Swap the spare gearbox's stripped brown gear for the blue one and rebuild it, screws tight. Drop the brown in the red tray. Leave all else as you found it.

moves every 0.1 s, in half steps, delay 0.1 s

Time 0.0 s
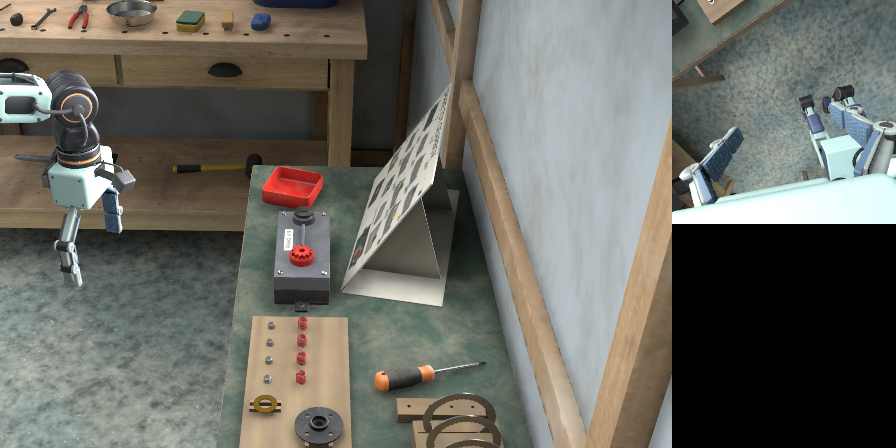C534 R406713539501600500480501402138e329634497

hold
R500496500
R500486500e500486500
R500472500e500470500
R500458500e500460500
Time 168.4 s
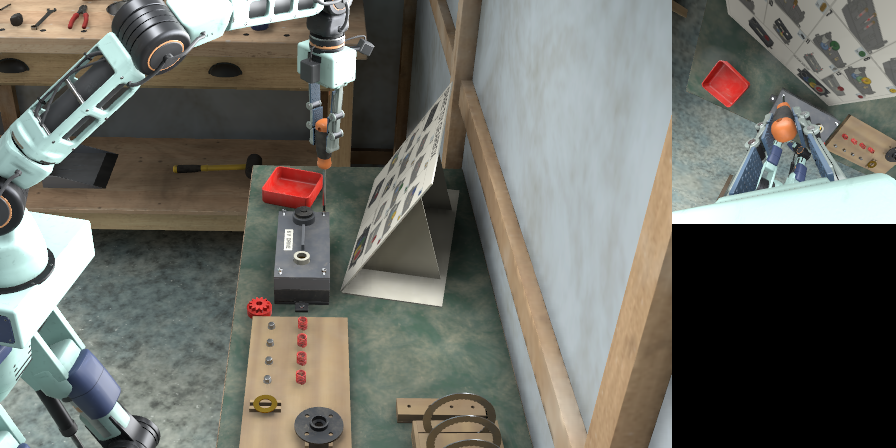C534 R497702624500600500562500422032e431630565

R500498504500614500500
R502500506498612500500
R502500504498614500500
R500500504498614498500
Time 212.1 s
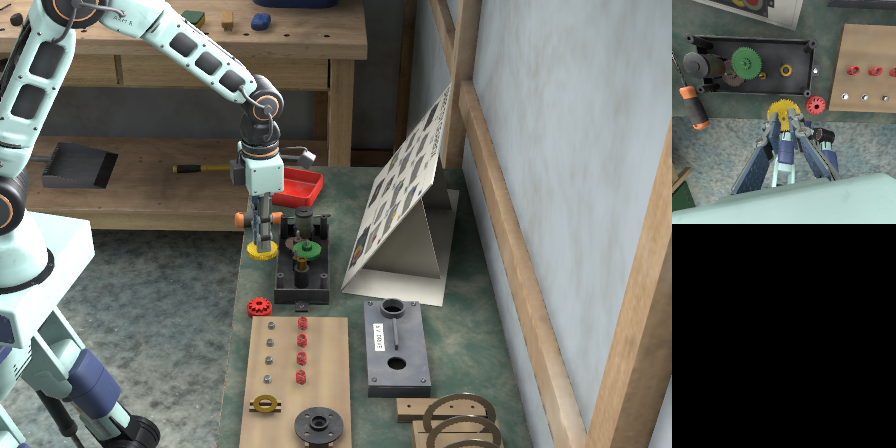C534 R468736585500600500532500405015e406610557

R494580500
R500568500
R500544500
R498526500500500498514
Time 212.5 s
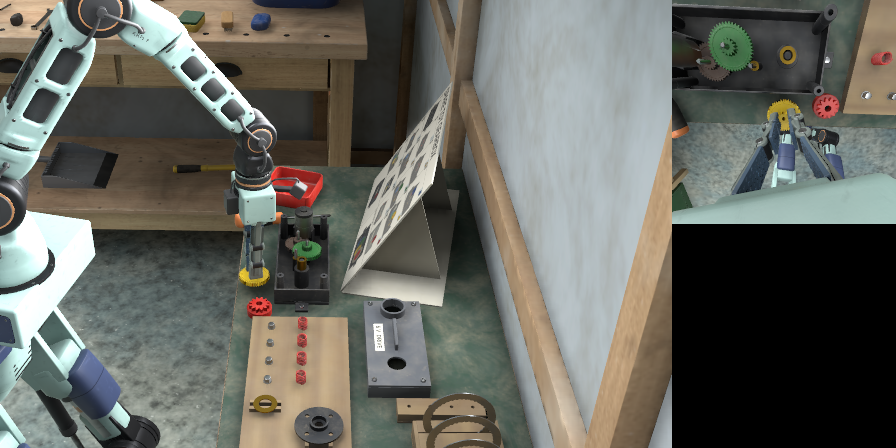C534 R466751585499600500532500405015e414615560

R500510500
hold
R500500500
hold
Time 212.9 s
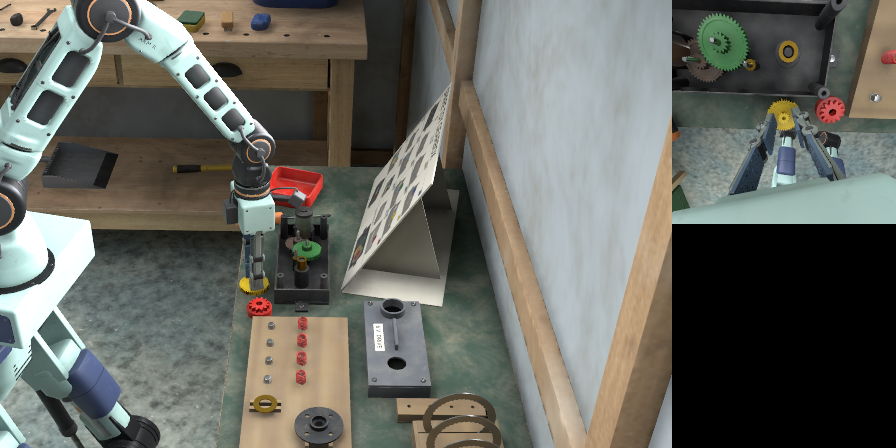C534 R466755585500600500532500405029e416616561

R500500500
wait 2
R500486500
R500466500
R502438502500502500500
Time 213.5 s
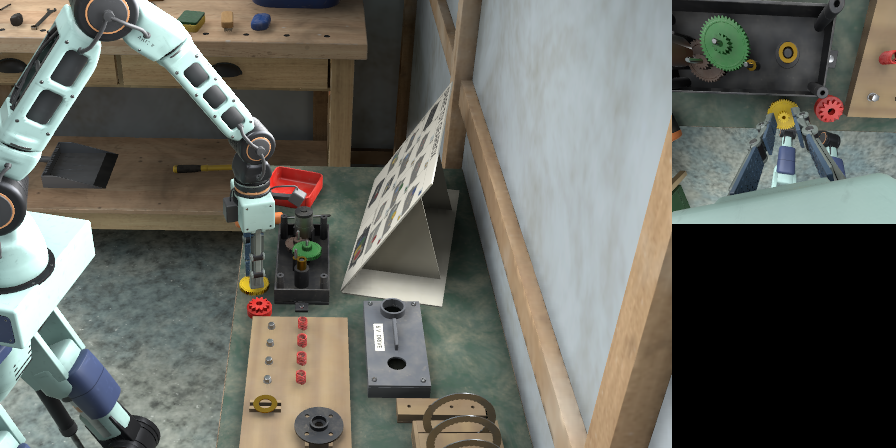C534 R466753585500600500532500405029e416616561

R508418506500506500500
R521420515500518500500
R537440528500532500500
R560466543500548500500
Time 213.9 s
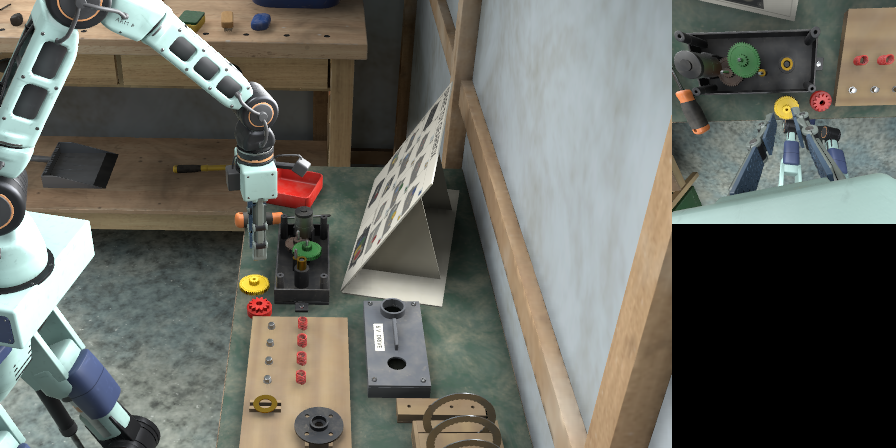C534 R469737588501600500523500403029e407611559

R575488554500560502500
R579502558500562502500
R571510553500556500500
R552522539500544498500
